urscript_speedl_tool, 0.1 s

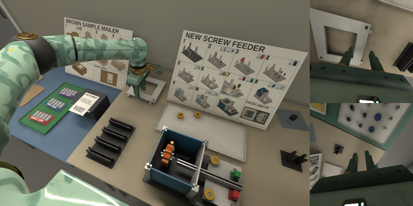R 546 322 31, 0 100 0, 26 0 -96, 22. L -66 488 478, -1 100 -1, -39 -1 -92, 48. Base. Camera 1383, 0 76 65, 100 0 0

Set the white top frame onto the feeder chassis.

speedl(in_tool([0.000, 0.000, 0.000, 0.00, 0.00, 0.00]), a=5) # right
rq_move(205) # right
speedl(in_tool([0.000, 0.000, 0.000, 0.00, 0.00, 0.00]), a=5) # left
rq_move(144) # left
set_base([0.000, 0.000, 0.00])
